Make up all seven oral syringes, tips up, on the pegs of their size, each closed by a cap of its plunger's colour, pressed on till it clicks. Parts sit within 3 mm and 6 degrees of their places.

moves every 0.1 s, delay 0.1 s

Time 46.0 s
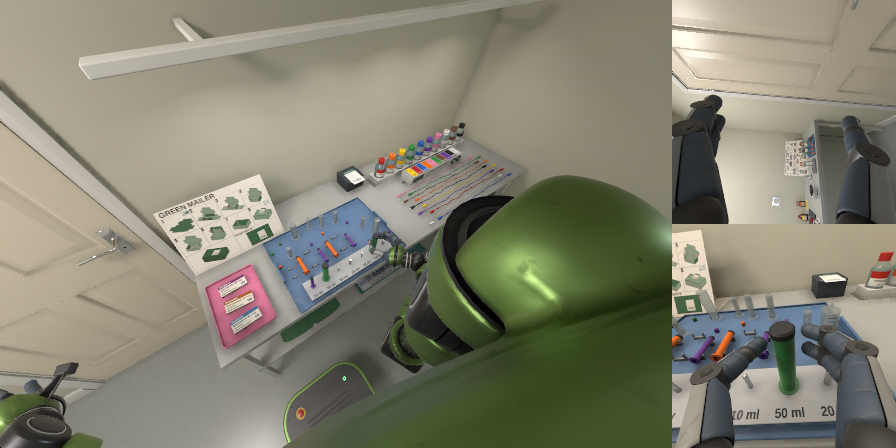C551 R543692386446524581583500556037t500472645i512527647m488527647e545658279 L341627257408500538500600500126t500575645i512426647m488426647e458657208 E467552

R464453491482501488500
R451464488482500488500
R441477485481500488500
R437484485481500488500
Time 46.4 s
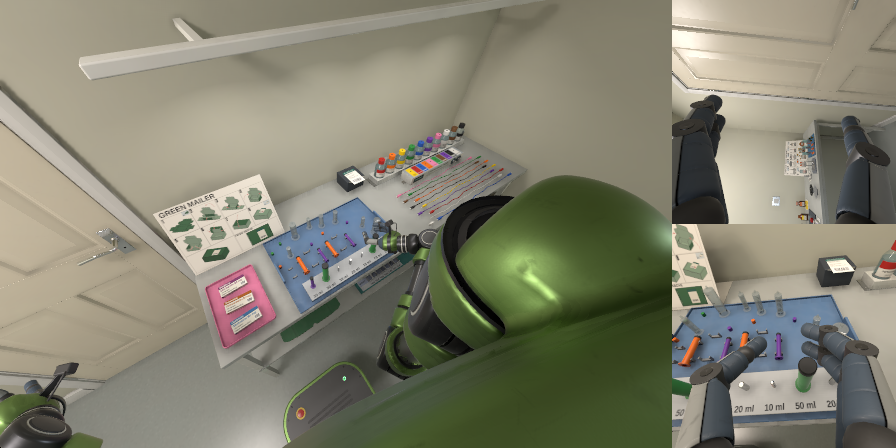C551 R533677384452548573583500555037t500472645i512527647m488527647e541658274 L341627257408500538500600500126t500575645i512426647m488426647e458657208 E467552

R435490485482500488500
R435493485482500488500
R435496485482500489500
R435498485481500489500
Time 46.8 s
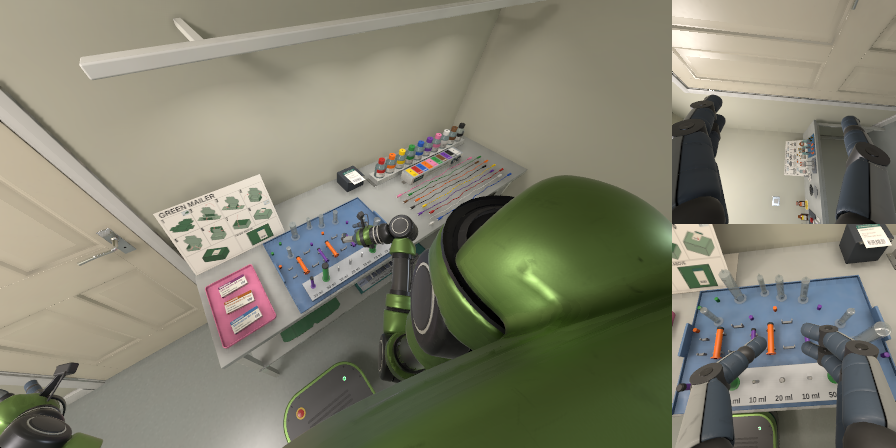C551 R512673379461569561583499555037t500472645i512527647m488527647e541658272 L341627257408500538500600500126t500575645i512426647m488426647e458657208 E467552

R435503485481500488500
R435508486481500488500
R437515486481500488500
R440522487481500488500
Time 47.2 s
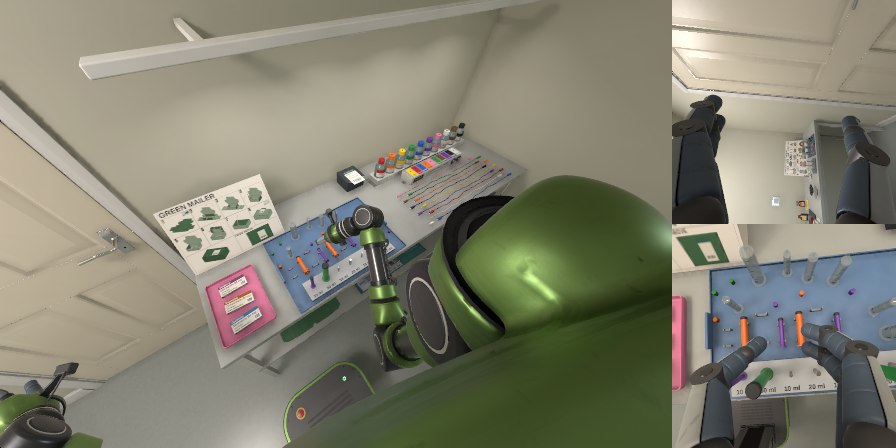C551 R491674374472585544584499555037t500472645i512527647m488527647e539658281 L341627257408500538500600500126t500575645i512426647m488426647e458657208 E467552

R446532488481499488500
R453541489482499489500
R463550492482500489500
R473556494482500489500
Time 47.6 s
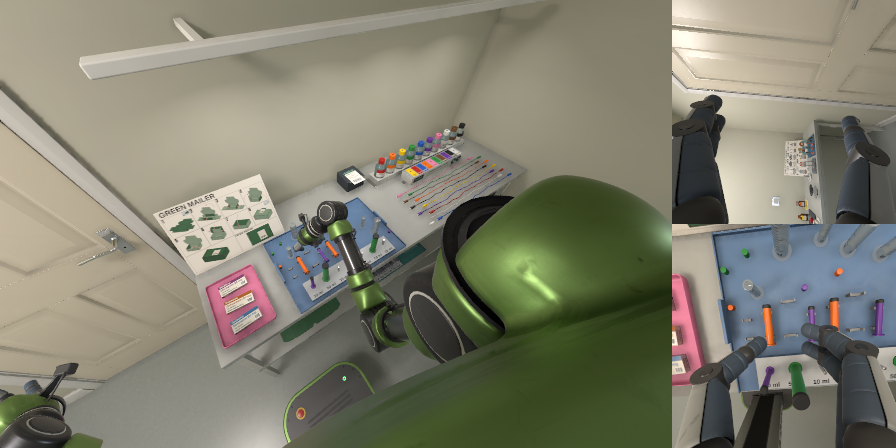C551 R473684370485596524583500555037t500472645i512527647m488527647e532656292 L341627257408500538500600500126t500575645i512426647m488426647e459657208 E467552

R482554497483500489500
R490548498485500490500
R496534499490500494500
R499522499
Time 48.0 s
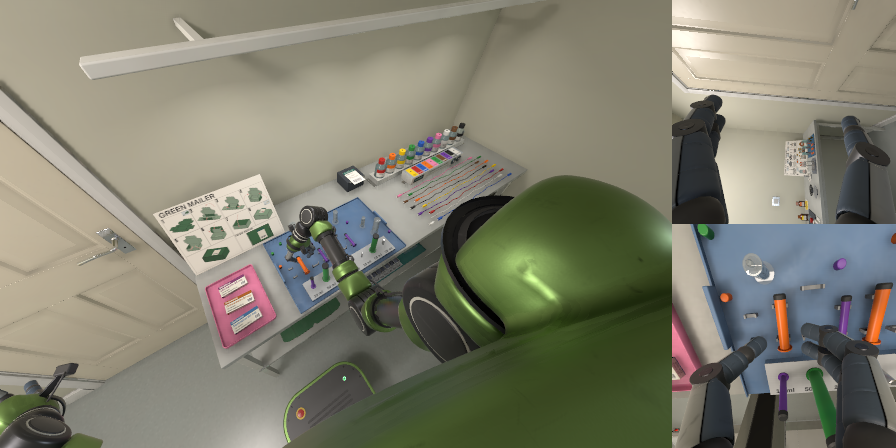C551 R465702368497600504583500555037t500472645i512527647m488527647e525652301 L341627257408500538500600500126t500575645i512426647m488426647e459657208 E467552

R501511499
R501505499
hold
hold
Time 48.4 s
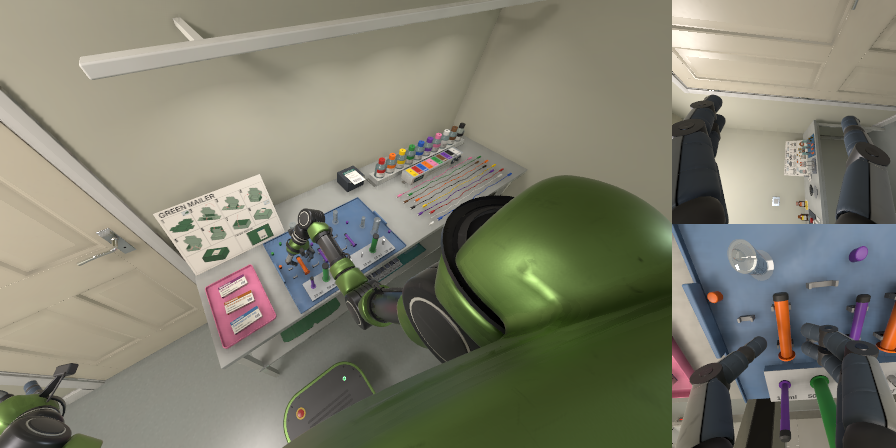C551 R465708368500600500583500555037t500472645i512527647m488527647e523651303 L341627257408500538500600500126t500575645i512426647m488426647e459657208 E467552

hold
R501502500t500503501i500495500m500495500
R501505500500499500500t500504501m500494500
R501509500t500504500i500495500
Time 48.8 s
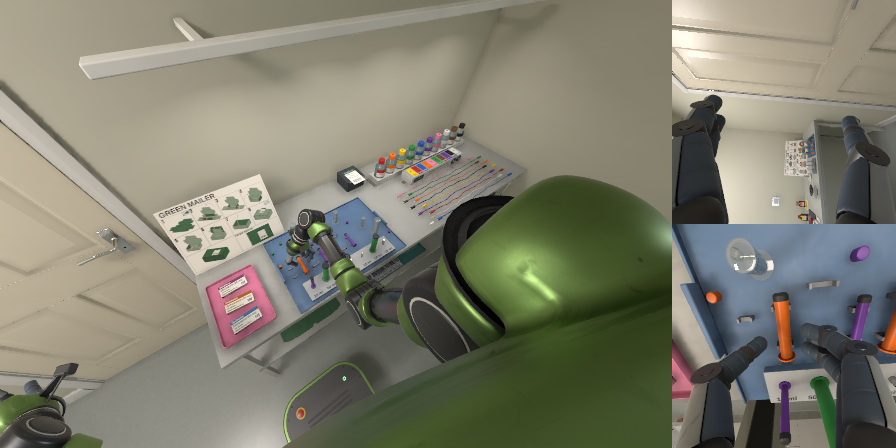C551 R465709368500600500583500555034t500473646i512525647m488525647e523651303 L341627257408500538500600500126t500575645i512426647m488426647e459657208 E467552

R501513499t500504499i500497499m500496499
R501516499t500515494i500488496m500488496
R500516499t500505499i500496499m500495499
R500513499t500511496i500491497m500491497
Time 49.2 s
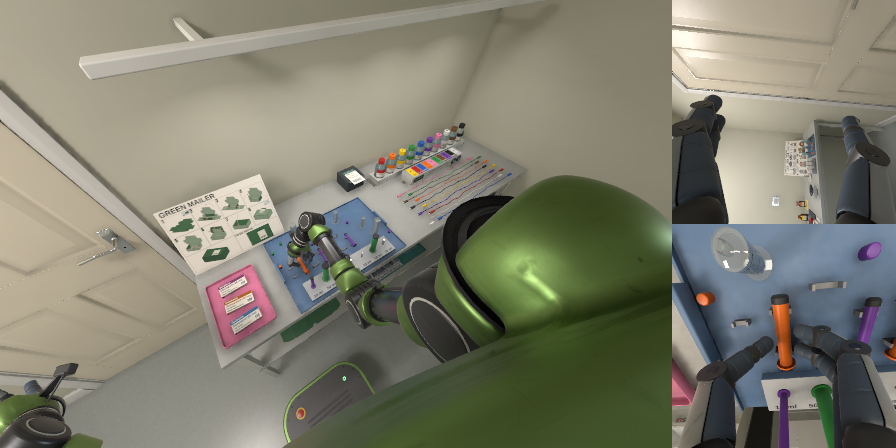C551 R465713368500600500583500556016t500483643i512517645m488516645e523651303 L341627257408500538500600500126t500575645i512426647m488426647e459657208 E467552

R500508500t500494503i500505502m500506502
R501504499
Rt500492503i500507502m500507502
Rt500496501i500503501m500503501
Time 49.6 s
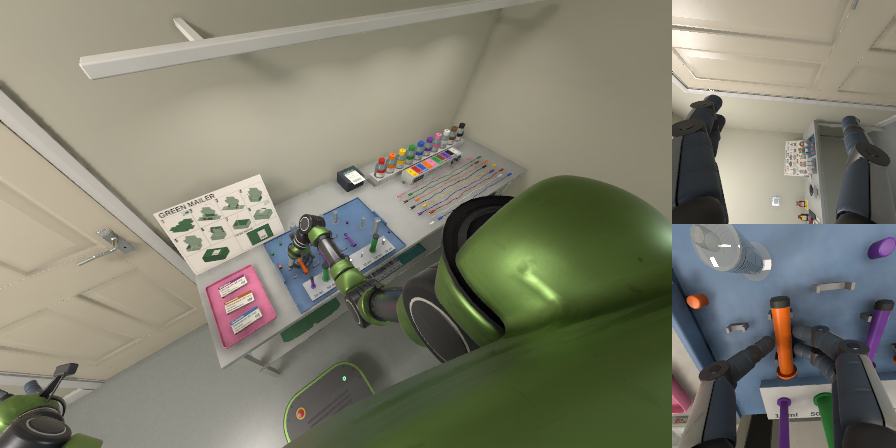C551 R465716368500600500583500556021t500480645i512519646m488519646e523651304 L341627257408500538500600500126t500575645i512426647m488426647e459657208 E467552

Rt500499500m500501500
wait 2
Rt500505500i500495500m500495500
hold
Rt500505500i500495500m500495500
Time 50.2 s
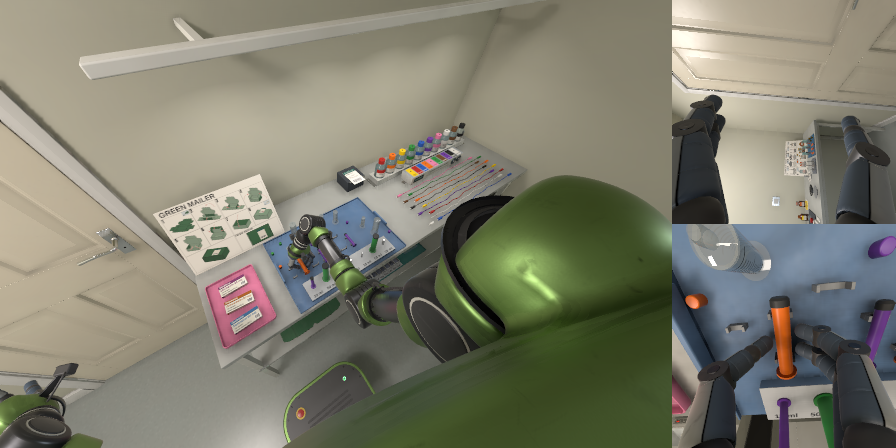C551 R465716368500600500583500556021t500480645i512519647m488519647e523651303 L341627257408500538500600500126t500575645i512426647m488426647e459657208 E467552

Rt500505500i500495500m500495500
Rt500505500i500495500m500495500
Rt500501500i500499500m500499500
Rt500507497i500494498m500494498
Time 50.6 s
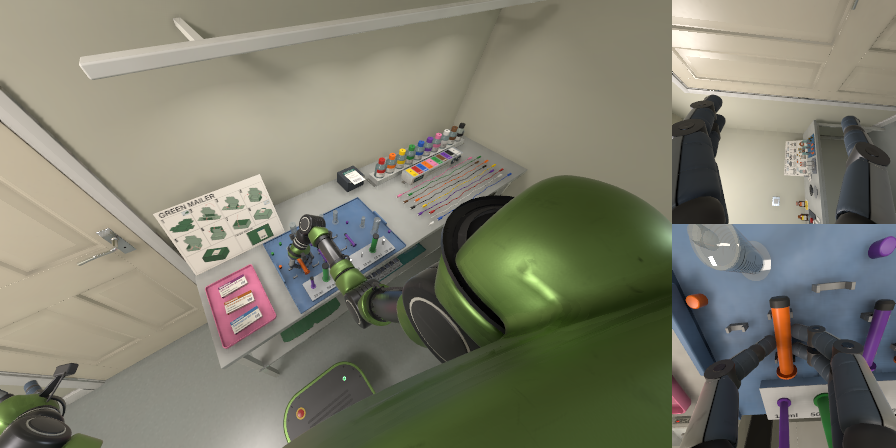C551 R465716368500600500583500556014t500484646i512515647m488515647e523651303 L341627257408500538500600500126t500575645i512426647m488426647e459657208 E467552

Rt500514493i500489495m500489495
Rt500519490i500485493m500485493
Rt500518492
R501497500502500501500i500485494m500485494
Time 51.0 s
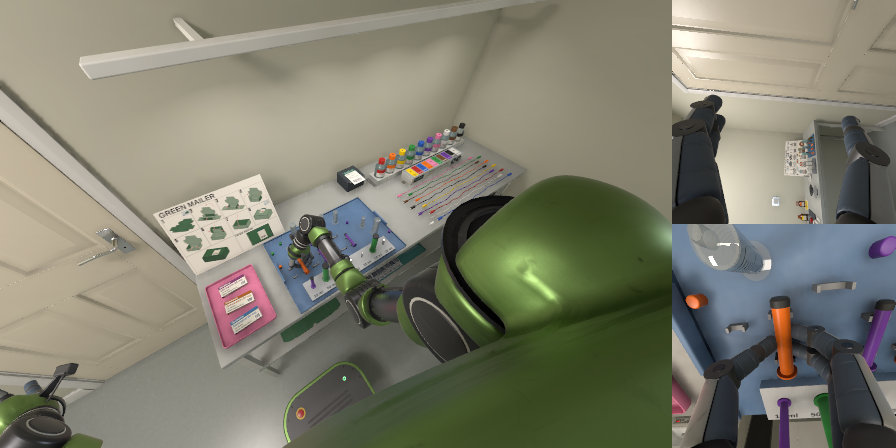C551 R465716368500600500583500556011t500486644i512514646m488514646e523651303 L341627257408500538500600500126t500575645i512426647m488426647e459657208 E467552

R501492499504500502500
R502484499508500505500
R503474498512500508500
R505467497516500511500
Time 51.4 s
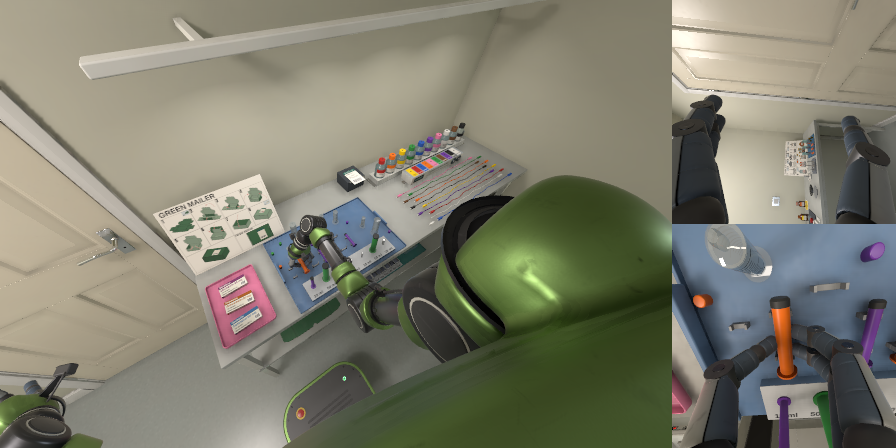C551 R465713368497600505583500556011t500486644i512514646m488514646e525652301 L341627257408500538500600500126t500575645i512426647m488426647e459657208 E467552

R507464497518500512500
R511464497520500513500
R515465497521500514500
R520469497521500514500
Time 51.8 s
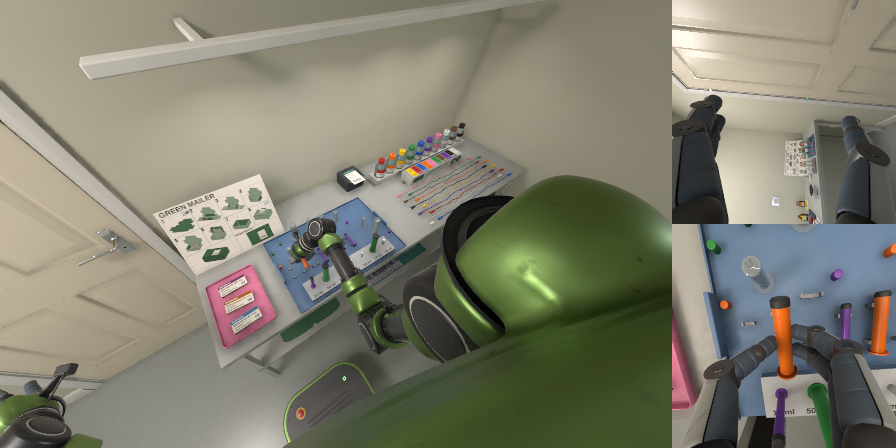C551 R467702368483595526583500556011t500486644i512514646m488514646e532656290 L341627257408500538500600500126t500575645i512426647m488426647e459657208 E467552

R525472498521500514500
R530477498521500514500
R533481498521500514500
R536486498521500514500
